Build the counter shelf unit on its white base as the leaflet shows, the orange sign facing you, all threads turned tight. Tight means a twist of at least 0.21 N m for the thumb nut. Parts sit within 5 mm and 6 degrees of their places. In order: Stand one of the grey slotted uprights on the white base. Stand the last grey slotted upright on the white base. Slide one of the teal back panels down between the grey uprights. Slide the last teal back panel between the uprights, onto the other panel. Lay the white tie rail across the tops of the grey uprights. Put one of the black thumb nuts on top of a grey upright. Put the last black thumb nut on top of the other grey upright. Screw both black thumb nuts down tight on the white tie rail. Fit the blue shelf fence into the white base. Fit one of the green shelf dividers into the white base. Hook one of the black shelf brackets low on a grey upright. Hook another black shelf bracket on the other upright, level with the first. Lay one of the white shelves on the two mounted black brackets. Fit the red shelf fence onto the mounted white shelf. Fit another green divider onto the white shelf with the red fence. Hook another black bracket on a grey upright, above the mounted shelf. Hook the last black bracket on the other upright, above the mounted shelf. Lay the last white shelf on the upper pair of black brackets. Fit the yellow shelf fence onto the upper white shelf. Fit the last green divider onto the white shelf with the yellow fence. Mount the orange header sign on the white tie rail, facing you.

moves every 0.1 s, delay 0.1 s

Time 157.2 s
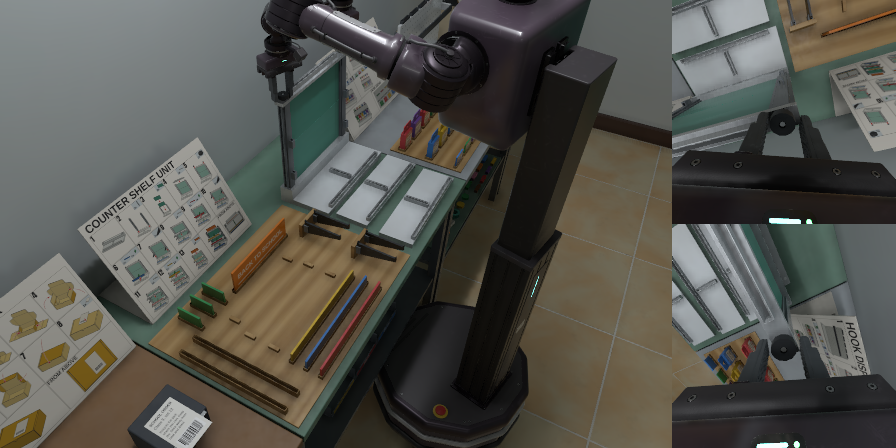C544 R501698647500600500427500568037e571611617 L461698578500600500429500429037e480609507

R502499499500443500500e495505497 L501499499500443501500e501503505
R502500498500443500500e495504497 L501499499500443501500e502502505
R502500498500443500500e495504497 L501500499500443500500e503501506
R503500499501443500500e495505497 L502500499500443500500e502501506
R503499499500443500500e495505497 L502499499500443500500e502501505
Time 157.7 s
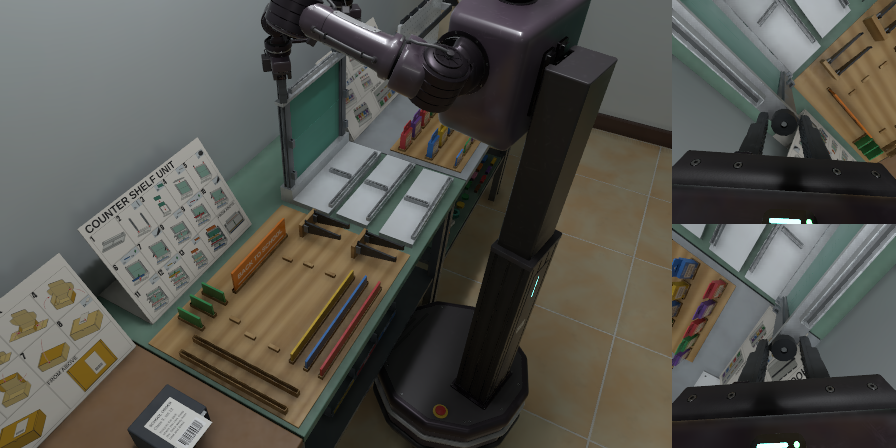C544 R501698647500600500406500467037e570611616 L461698578500600500530500405037e480609507

R503499499500443500500e495505497 L502499499500443500500e501504505
R502499499500443501500e495504497 L501499499500443500500e501503505
R502500499500443500500e495504497 L501499499500442500500e502503505
R502500499501443500500e495505496 L501499499500443500500e501502505
R502499498500443500500e495505497 L502500499500443500500e502502505
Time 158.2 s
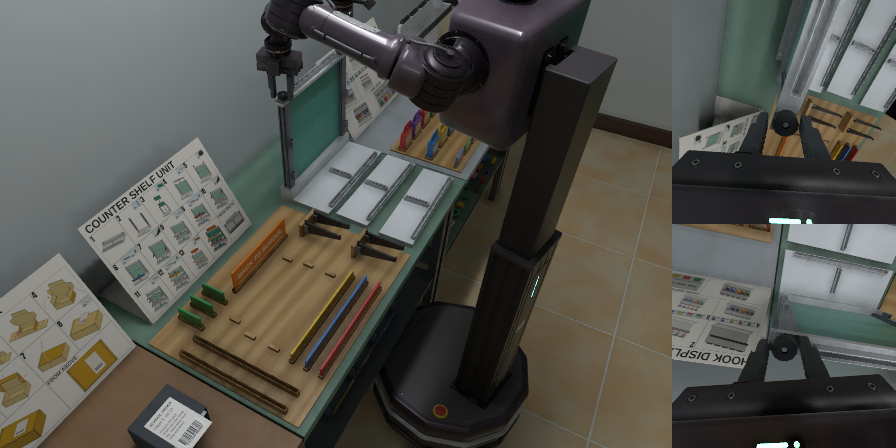C544 R501698647500600500497500400037e571611616 L461698578500600500600500494037e480609507

R503499498500445500500e495505497 L502499499500445500500e501502505
R503500499500455500500 L502499499500455500500
R503500499500468500500e495506497 L501499499500467500500e502500505
R502499499500483500500 L501500498500483500500
L501499499500495501500
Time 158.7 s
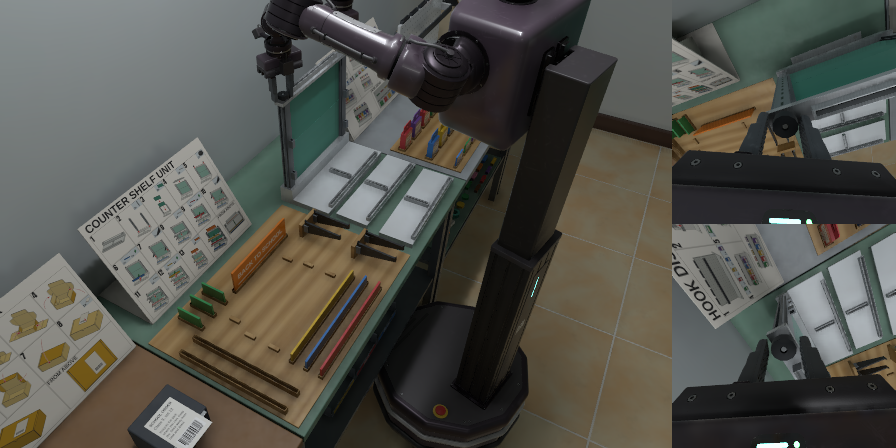C544 R501698647500600500564500423037e570611617 L461698578500600500579500562037e480609507

L502499499
R502500498500500500500 L502499499
hold
L502499499
R502500499500500500463 L503499499500500500463
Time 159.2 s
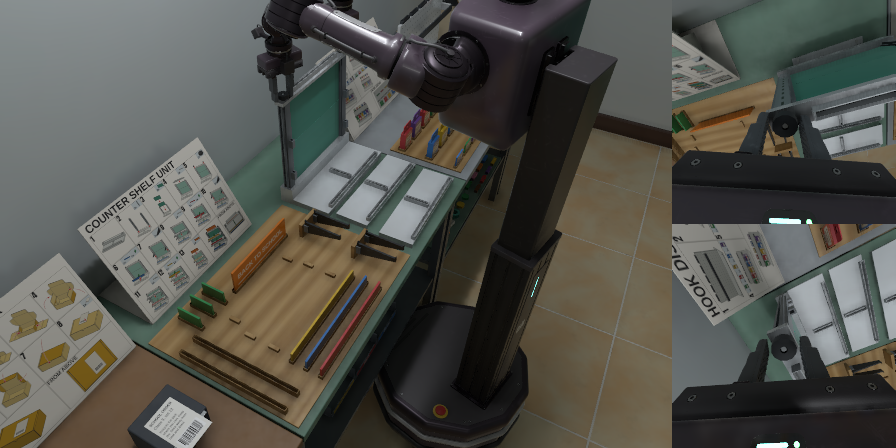C544 R501698647500600500564500423037e570611616 L462698578500600500578500562037e480609507

hold
hold
hold
hold
hold
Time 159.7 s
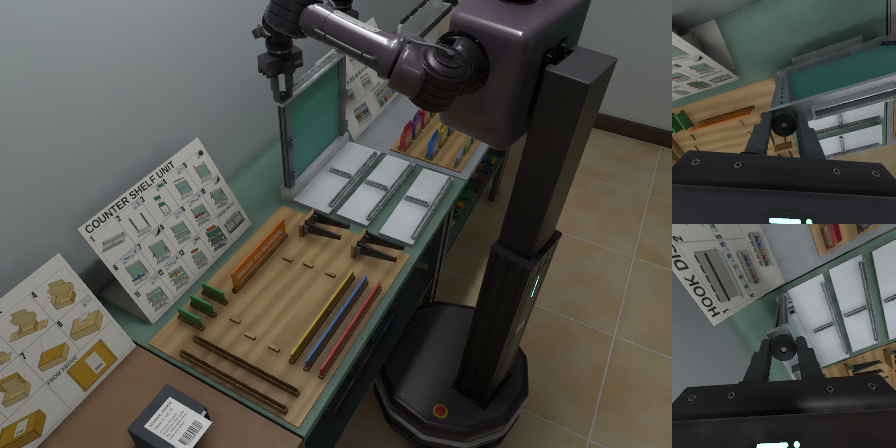C544 R501699647500600500564500423029e570611616 L462698578500600500578500562029e480609507

R503499498500502500500 L502499499500502500500
R503499498500510500500 L502499499500510500500
R503500499500520500500 L502499499500519500500
R503500499500532500500 L502499499500531500500e505494507
R503500499500541500500 L502499499500541500500
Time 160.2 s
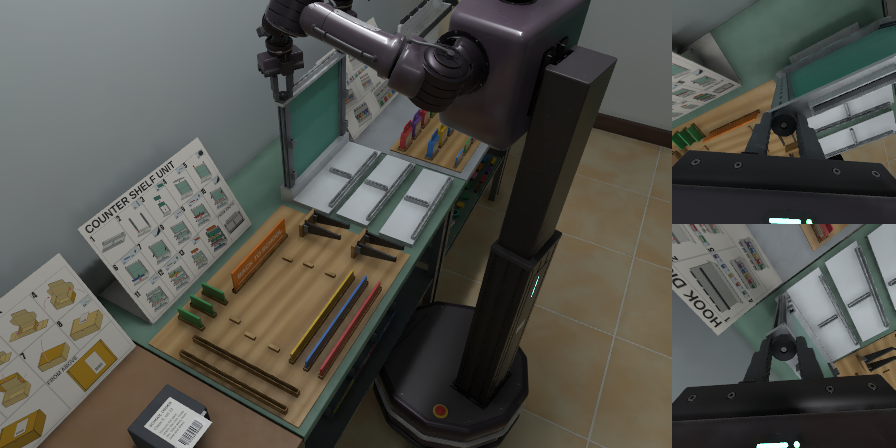C544 R501699647500600500546500411029e570612617 L462698578500600500590500544029e480608507

R503500498500545500500 L502499499500544500500
R503500498500546500500 L501499499500545500500
R503500498500546500500e496505497 L501499499500545499500
R503500498500545500500 L502499499500545500500e502501506
R503500498500545500500e496502496 L502499499500545500500
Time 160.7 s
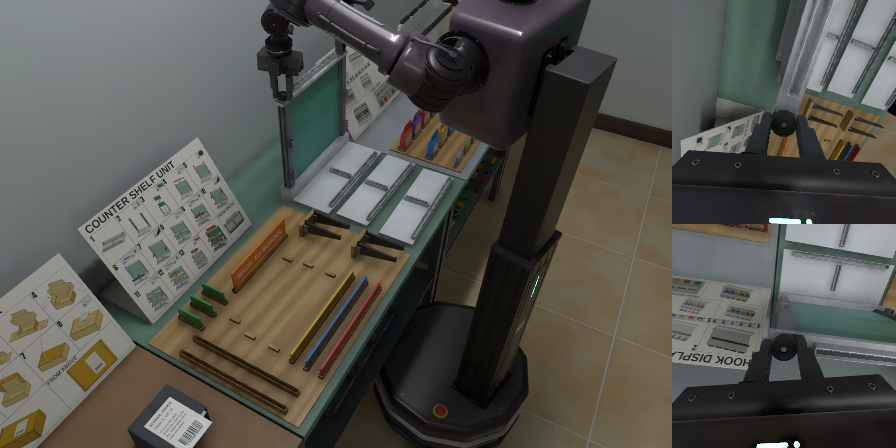C544 R501699647500600500463500407029e570616617 L462698578500600500592500462029e483603508

R503500498500546500500 L501499499500545500500e501503505
R503500498500546500500e495505496 L502499499500545500500
R503500499499546500500 L502499499500544500500e500505505
R503500498499545500500e495504496 L502499499500544500500
R503500498500545500500 L501499498500545500500e500504505
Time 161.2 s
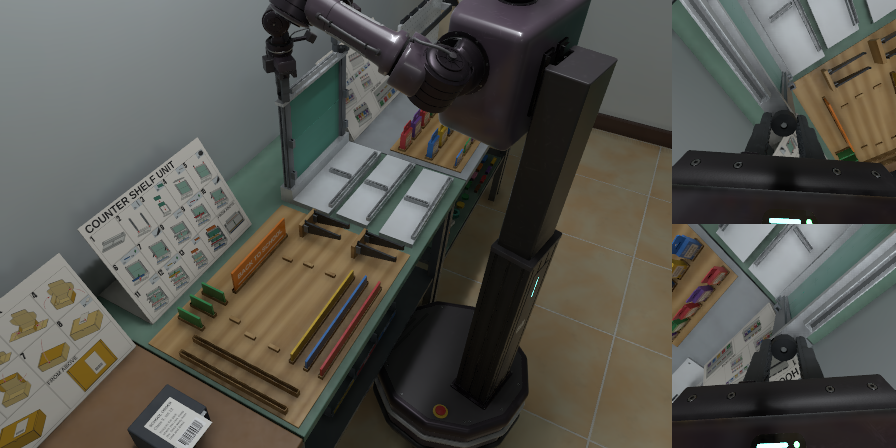C544 R501699647500600500403500477029e570616617 L462698578500600500524500403029e483603508

R503500498500546500500e497502497 L501499498500545500500
R503500498500546500500e496500496 L501499499500545500500e501504506
R503500498500545500500 L502499499499545500500e500506506
R502500499500545500500e495506496 L501499499499545500500
R503500499500546500500e495503496 L501499499500545500500e502501506
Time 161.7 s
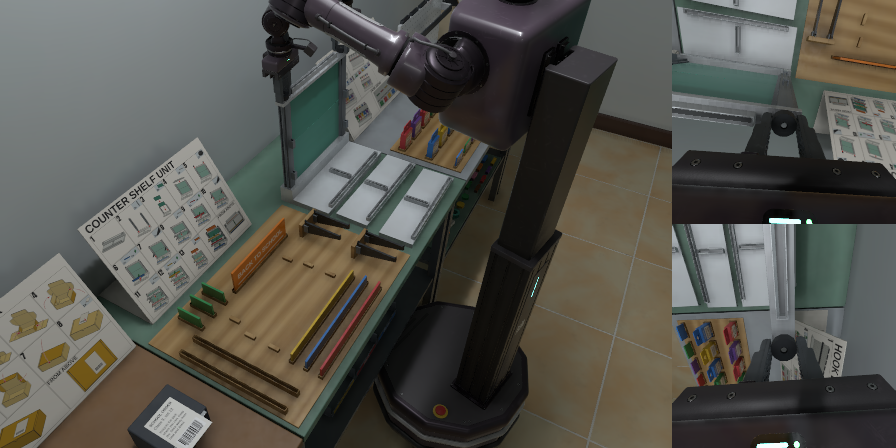C544 R501699647500600500420500560029e570616617 L462698578500600500441500419029e483603508

R503500498500546500500e496503497 L502499498500545500500e500504505
R503500498500546501500 L502499499500545500500
R503500498500545500500e495505496 L501499499500545500500e502502506
R502500499499545500500e494502494 L501499499500545500500e500506505
R502500498500544500500 L501499499500543500500
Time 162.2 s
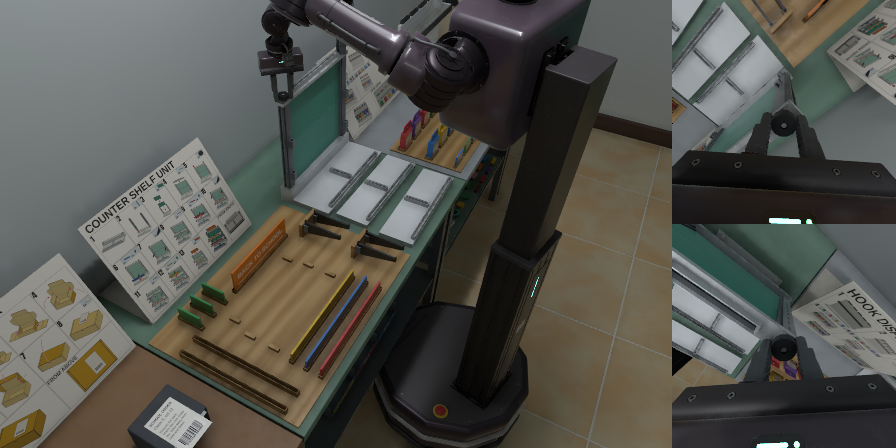C544 R501699647500600500485500599029e570616618 L462698578500600500401500483029e483603508

R502500498500536500500e495504497 L501499499500535500500e501503504
R503500498500526501500 L502499499500525500500
R503500498500514500500 L502499499500514500500e499506504
hold
hold
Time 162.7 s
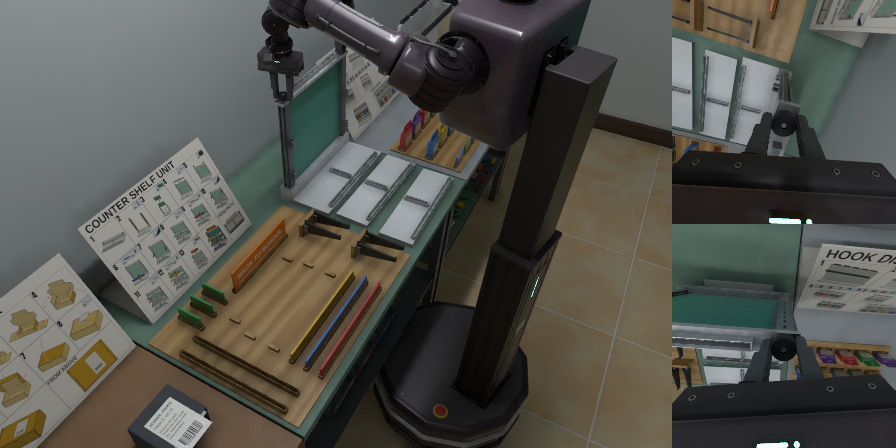C544 R501699647500600500534500594029e570616618 L462698578500600500405500531029e482604508

hold
R503500498500507500500 L502499499500506500500
R503500498500514500500e496502496 L502499499500514500500
R503500498500522500500 L502499499500522500500
R502500498500527500500 L502499499500527500500e501503505
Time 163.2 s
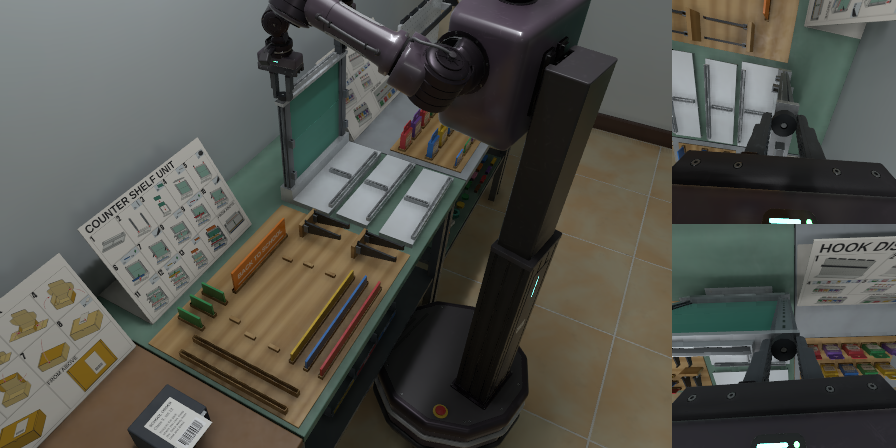C544 R501699647500600500547500588029e570616618 L462698578500600500410500544029e482604508

R502500499500524500500e494504495 L502499499500525500500
R502500498500518500500 L502499499500518500500
R503500498500510501500 L502499498500510500500
hold
R502500499
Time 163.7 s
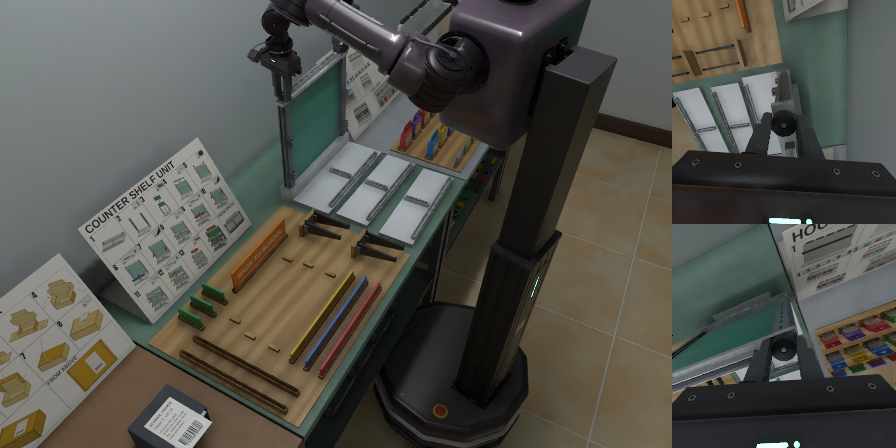C544 R501699647500600500573500569029e570616618 L462698578500600500429500571028e483603508

hold
hold
R502500499500506500500 L502499499500507500500
R502500499500511500500 L502499499500514500500e500505505
R502500499500517500500 L502499499500522500500
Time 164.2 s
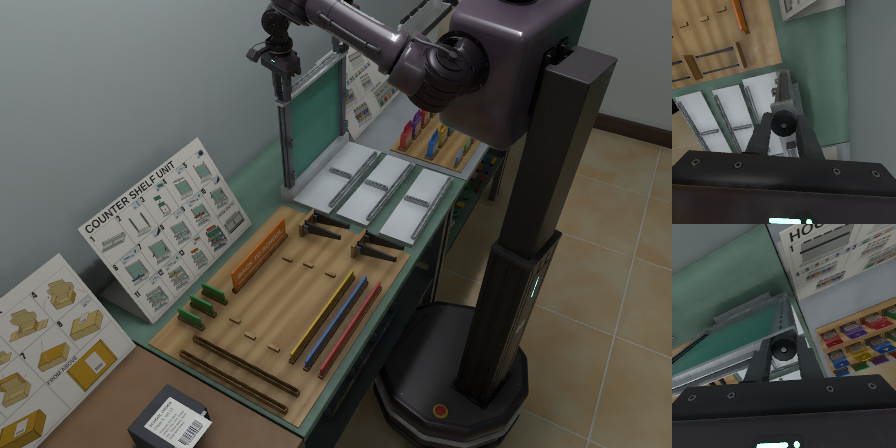C544 R501699647500600500576500565029e570616618 L462698578500600500435500576028e483603508

R502500498500521501500 L502499498500527499500
R503500498500519501500 L502499498500525500500
R503500497499514500500 L502499499499519500500
R503500497499508500500 L501499499499511500500
R502500497500503500500
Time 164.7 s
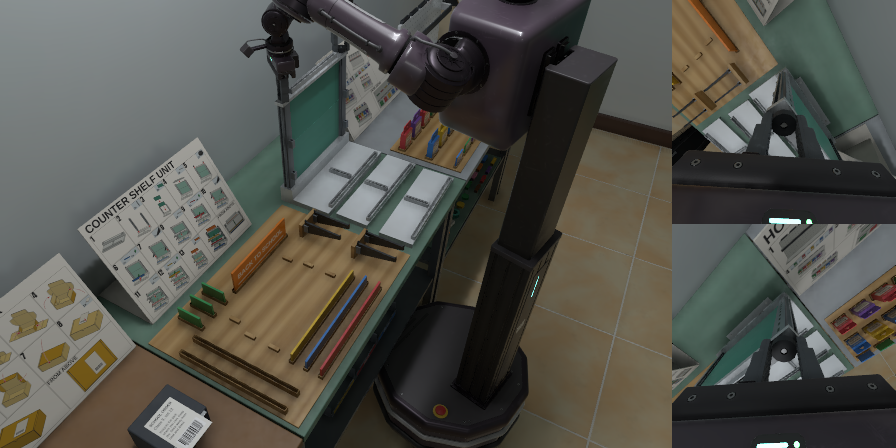C544 R501699647500600500592500540029e570618618 L462698578500600500467500595027e484601509

hold
L501499498500502500500
hold
R503500498500502500500
R503500498500506500500e495500495 L502499499500505500500
R503500498500510500500 L502499499500508500500
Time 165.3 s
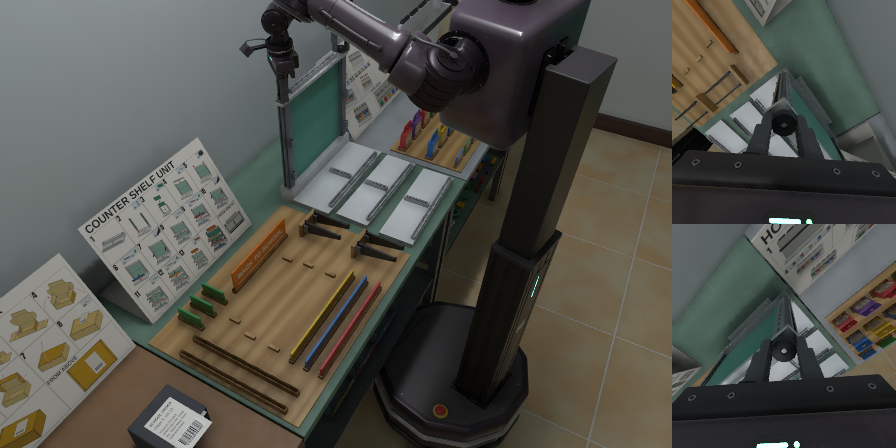C544 R501699647500600500593500536029e569618618 L462698578500600500470500595027e484601509

R503500497500516500500 L501499499500512500500
R503500498500521500500 L501499499500515500500
R502500498500518500500 L502499499500514500500
R502500498500513500500 L501499498500511500500
R503500497500508501500
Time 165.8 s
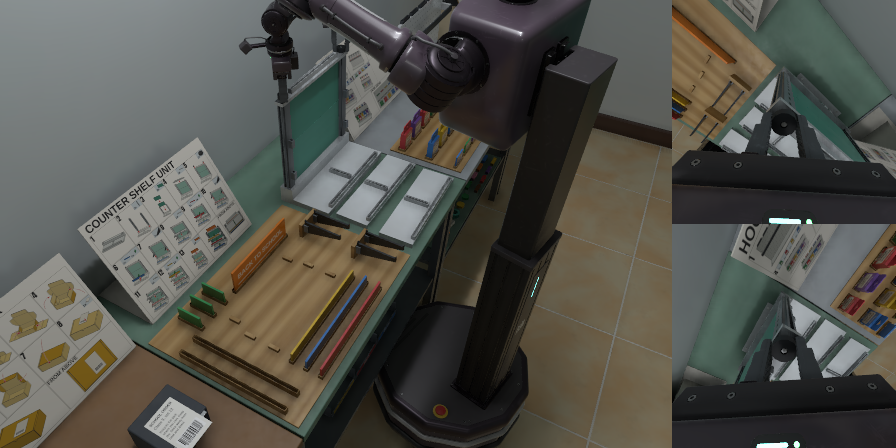C544 R501699647500600500600500508027e569619617 L462698578500600500489500599028e485600509

hold
hold
hold
hold
R502499498500501500510 L501499499500501500510
L501499499500501500509
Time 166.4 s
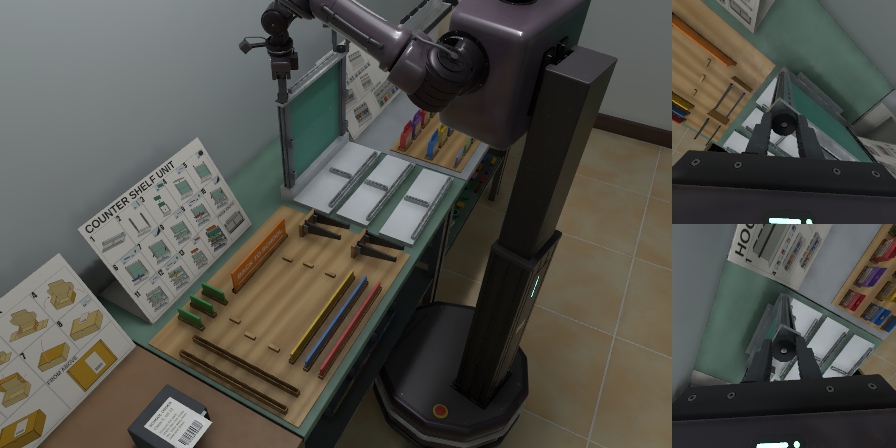C544 R501699647500600500600500506027e570619618 L462698578500600500491500600028e485600509

hold
hold
hold
hold
R504500498500498500500 L501500499500499500500
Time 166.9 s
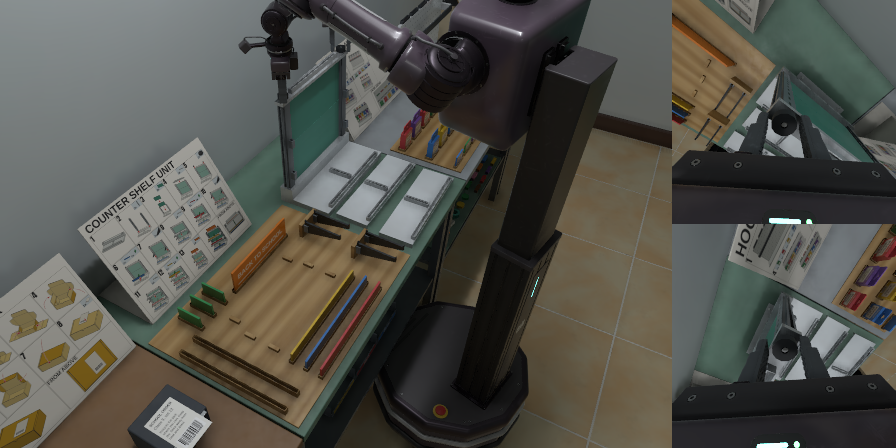C544 R501699647500600500600500505037e569619618 L462698578500600500491500600037e485600509

R504500498500488500500 L501500499500489500500
R503500498500476500500 L501499499500476500500
R502499498500462500500 L501499499500462500500
R502499498500451500500 L501500498500451501500
R503499498500447500500 L502500498500446501500
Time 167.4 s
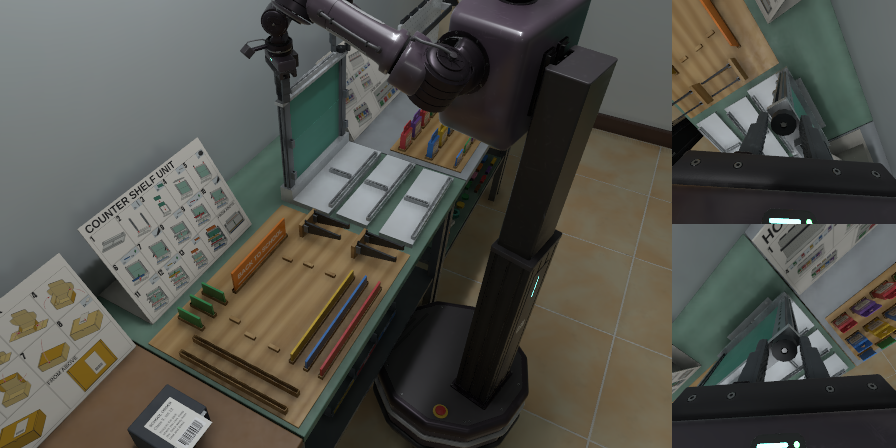C544 R501699647500600500587500548037e569618618 L462698578500600500449500586037e483602509

R503500498500446500500e498491495 L502499499500445500500
R503500499500445501500 L501499499500445500500
R504499499500445500500 L501499499500445500500
R504499499501446500500e496498495 L502500499500445500500e499507503
R502499498501448500500e496502496 L501500499500448500500e502499505
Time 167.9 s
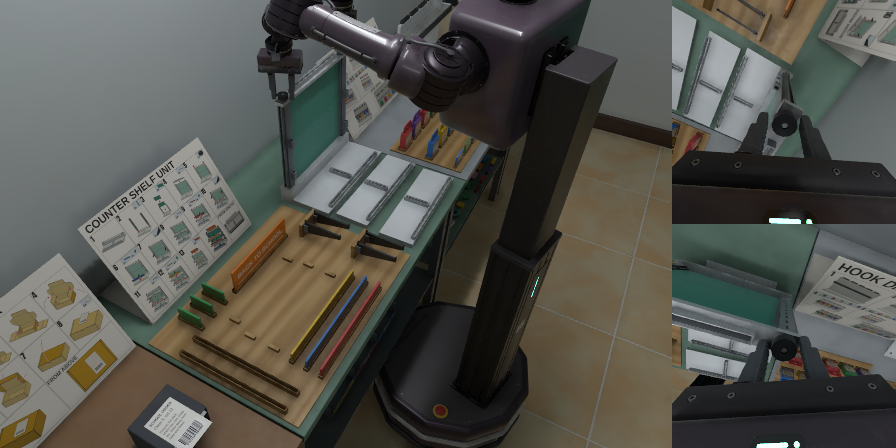C544 R501699647500600500492500600037e570611617 L462698577500600500401500488037e480609507

R502499499500457500500 L501499499500457501500
R503500499500469500463e494505496 L502499499500469501463
R503500499500483500500 L502500499500484500500
L501499499500495500500
R502499499
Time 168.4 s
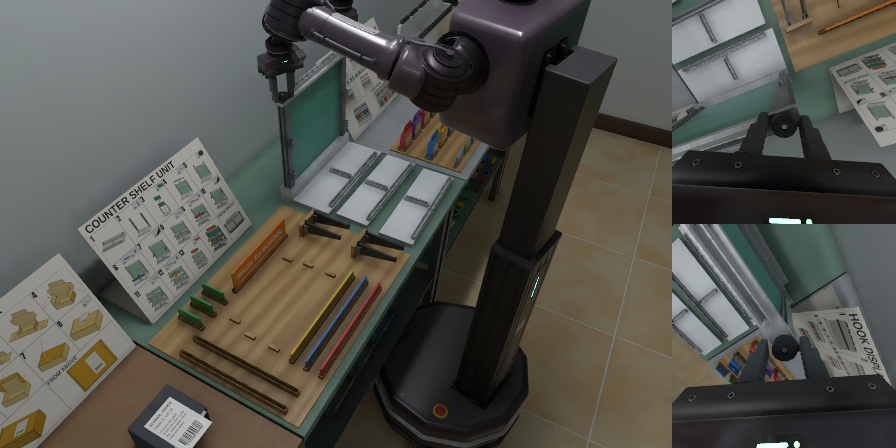C544 R501699647500600500445500584037e570611616 L462698577500600500418500443032e480610507

hold
hold
R502499498500502500500 L502499499500501500500
R502499498500507500500 L502499499500507500500
R502499498500514501500 L502499499500514500500
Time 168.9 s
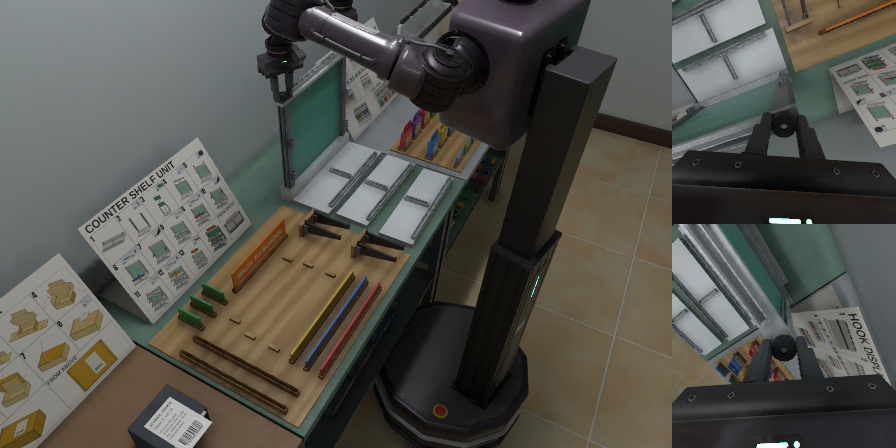C544 R501699647500600500449500586029e570611616 L462698577500600500416500446029e480610507

R503499499500523501500 L502499500500522500500
R503499499500528500500 L502499500500528500500e505494507
R503500499500525500500 L502499499500525500500
R503500499500518500500 L502499499500517500500
R504500499500509500500 L502499499501510500500
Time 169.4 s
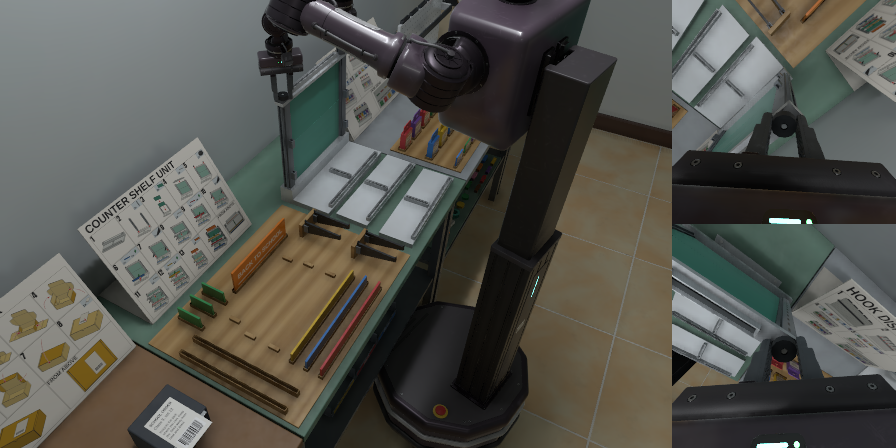C544 R501699647500600500485500599028e570614617 L462698577500600500402500480028e481607508

R503500498500503500500
L502499499
hold
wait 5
R503501499500503500500
R503501499500507500500
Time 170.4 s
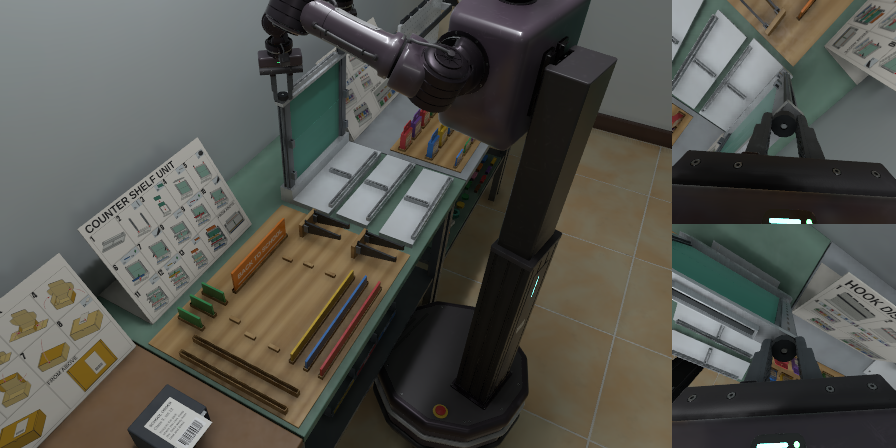C544 R501699647500600500491500600027e570614618 L462698577500600500401500485028e481607507

R504501499500512500500
R504501499500515500500
R504501499500513500500
R504501499500510500500
R503501498500507500500
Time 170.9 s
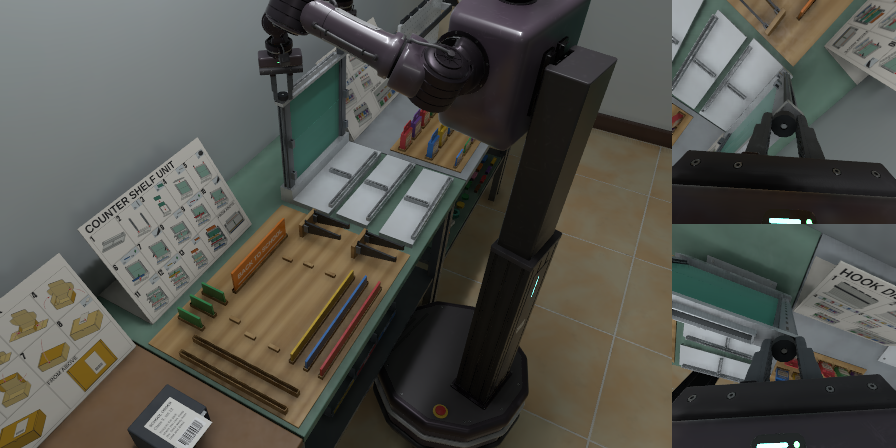C544 R501699647500600500508500600027e570615618 L462698577500600500401500485028e481607507

hold
hold
R503501499499502500517 L502499499500501500516
hold
R503500499500502500500
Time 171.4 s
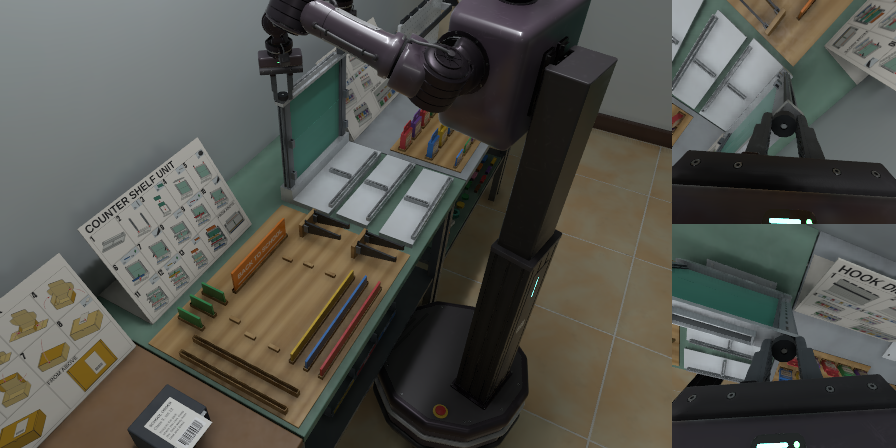C544 R501699647500600500511500599027e570616618 L462698577500600500401500485028e481607507

hold
hold
R503500498
R503498498 L501498499
R503492498 L501492499
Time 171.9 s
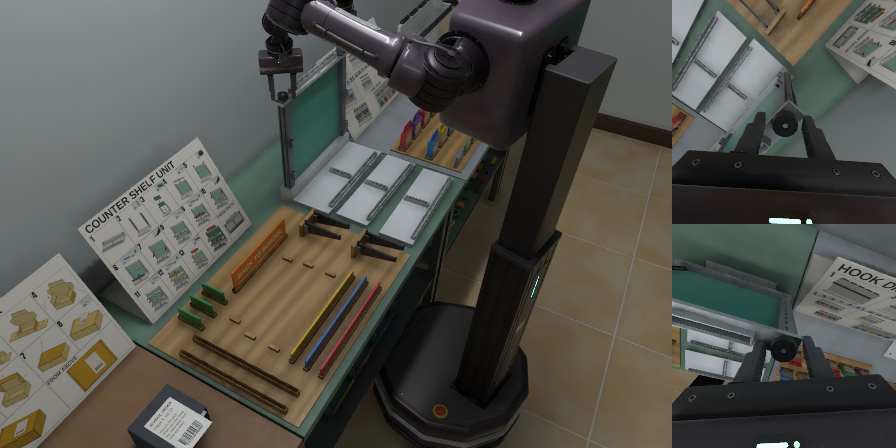C544 R501699647500600500512500599044e570616618 L462698578500600500401500486044e481607507

R503485498 L501485499
R503483498e495491492 L501482499
R503484498e495490491 L501483499
R503489498 L502490498
L502496499
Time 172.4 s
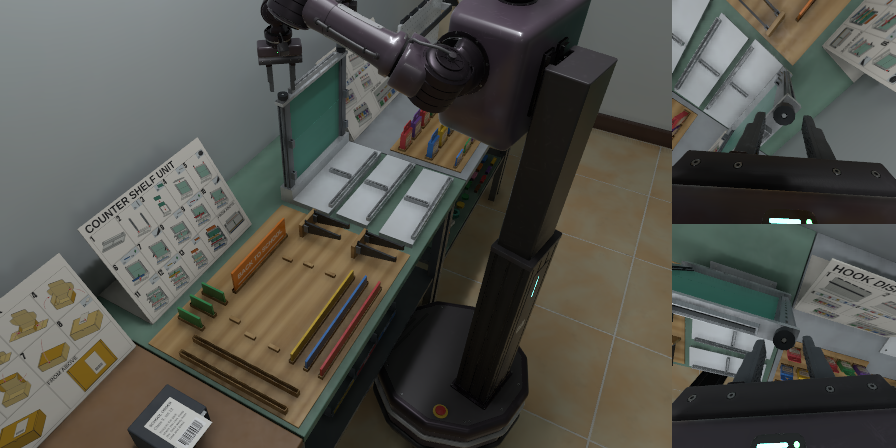C544 R501692647500600500512500599044e570611616 L462691577500600500401500486044e482604506

hold
hold
hold
hold
R504495498 L502494498
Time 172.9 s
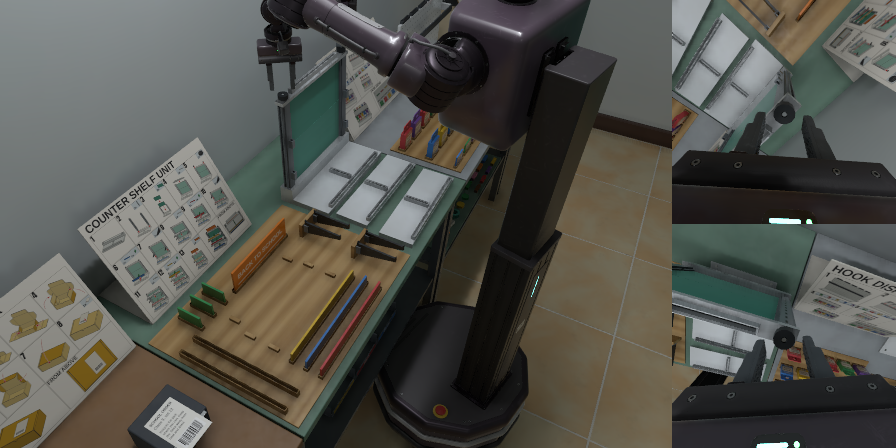C544 R501692647500600500512500599044e570611616 L462691578500600500401500486044e482603506

R504491498 L502488498
R508490497 L503484496501498498500
R514491496501501501500 L504483493502495496500e501492494
R521494494502501503500 L507490486503490494500e498492484
R528499493503502504540 L509500479504486492500e491502474
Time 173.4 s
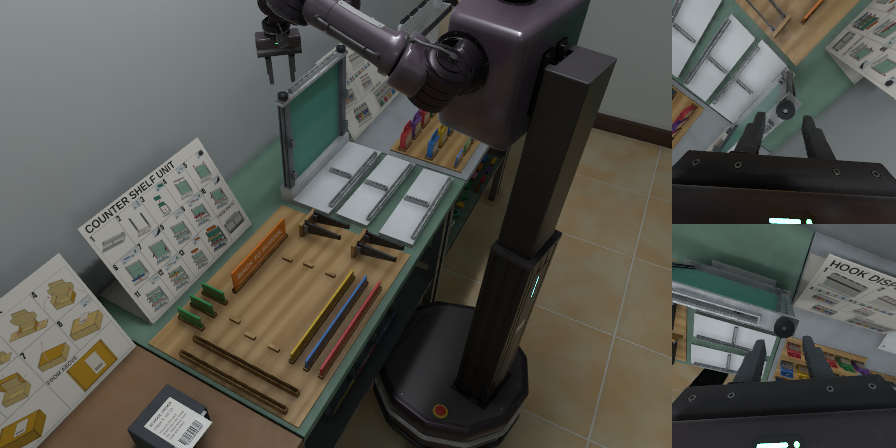C544 R506687646498600502513499599044e579606622 L463684574505600503403506478044e482599501

R533504493503503505540 L510512470504483489500
R534509492503504506540 L510521462503480488500
R536517490502505505540 L508528458502478488500
R538522489501506504540 L508531457500477488478
R535521489500505502540e532510511 L508534457499477488500
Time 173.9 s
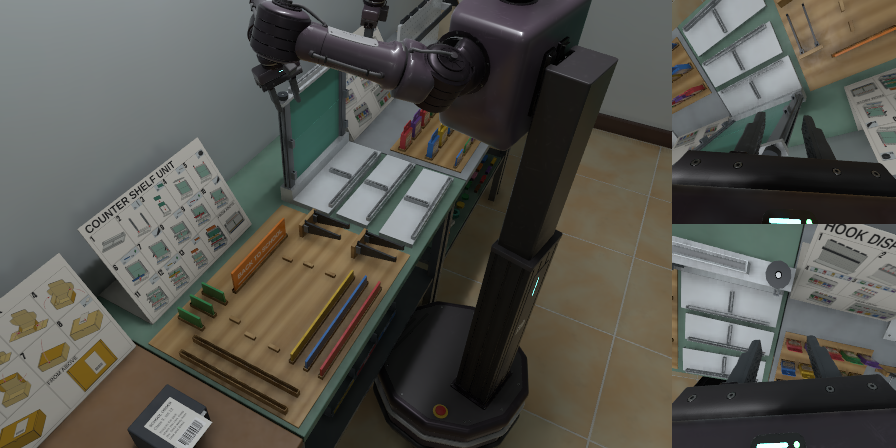C544 R523693642489599507521495598061e601606633 L468694557521597513419525448044e475608480

R529517489499503501540e521507506 L508534458498478489500
R520512492499501500527e512505503 L507535457498478490500
R512507495 L507536457497478490500
R505503497 L507536457496479490500
L507535458496479490500
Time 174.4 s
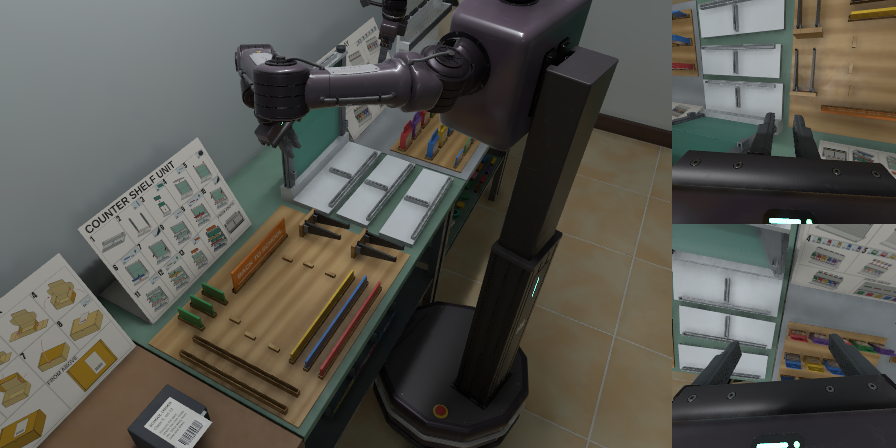C544 R534700638488599507525496597110e613610637 L472714534534592521454535418022e477622456

L508535458496478491500
L508535458495478491500
L508534458495478491500
R502499500 L508534458495478491500
L509534457495478492500
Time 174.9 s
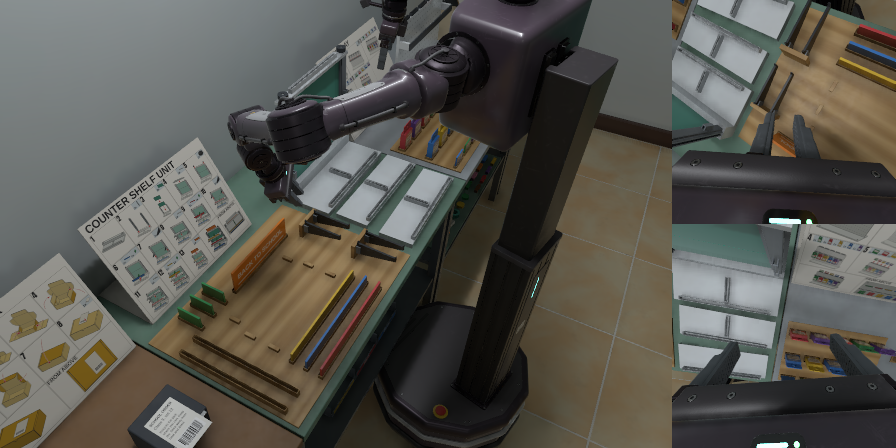C544 R534701638488599507524496597110e613610637 L476736508540587530503531405022e486633437

L509533457494478492500
L509532458494477492500
L510531458495477492500
L512530457495476492500
L512529457495476492500
